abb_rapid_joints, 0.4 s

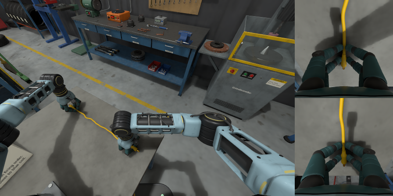R joints 58 2 -88 95 58 -94 122, 322 84 14, -1 -1 -100, 86 -52 0, 4, tips 18 -11 130, 19 9 130, -19 13 130, -19 -13 130. L joints 62 49 -67 52 74 -80 -31, 550 457 14, 0 1 -100, -85 52 0, 3, tips 19 10 129, 19 -9 129, -19 -12 130, -19 13 130. Torso joints 751. Base. Head 0 49. Camera 131 1 588, 66 0 -75, 0 -100 0
T_ROB_R: MoveAbsJ [57.9,2.4,-88.1,95.0,58.4,-93.5,122.2], vmax, fine, tool0;
T_ROB_R: g_MoveTo 4.1;
T_ROB_R: Set_thumb [18.5,-10.8,129.9];
T_ROB_R: Set_index [18.6,9.4,129.8];
T_ROB_R: Set_middle [-18.6,12.6,130.4];
T_ROB_R: Set_ring [-18.6,-12.6,130.5];
T_ROB_L: MoveAbsJ [62.0,49.3,-66.9,51.8,74.4,-79.6,-31.1], vmax, fine, tool0;
T_ROB_L: g_MoveTo 3.0;
T_ROB_L: Set_thumb [18.6,10.4,129.3];
T_ROB_L: Set_index [18.6,-8.8,128.7];
T_ROB_L: Set_middle [-18.6,-12.3,130.1];
T_ROB_L: Set_ring [-18.6,12.5,130.2];
Set_torso [750.9];
Set_base [0.0,0.0,0.0];
Set_head [-0.1,48.7];

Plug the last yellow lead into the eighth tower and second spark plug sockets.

T_ROB_R: MoveAbsJ [59.2,2.5,-86.3,97.3,59.8,-96.3,123.3], vmax, fine, tool0;
T_ROB_R: g_MoveTo 0.0;
T_ROB_R: Set_thumb [18.5,6.2,120.9];
T_ROB_R: Set_index [18.6,-16.6,114.8];
T_ROB_R: Set_middle [-18.6,-15.3,114.4];
T_ROB_R: Set_ring [-18.6,16.4,114.5];
T_ROB_L: MoveAbsJ [63.4,51.2,-66.3,55.1,74.5,-82.5,-29.8], vmax, fine, tool0;
T_ROB_L: g_MoveTo 0.0;
T_ROB_L: Set_thumb [18.7,-9.4,118.4];
T_ROB_L: Set_index [18.6,20.1,109.8];
T_ROB_L: Set_middle [-18.6,21.5,108.2];
T_ROB_L: Set_ring [-18.6,-21.9,108.6];
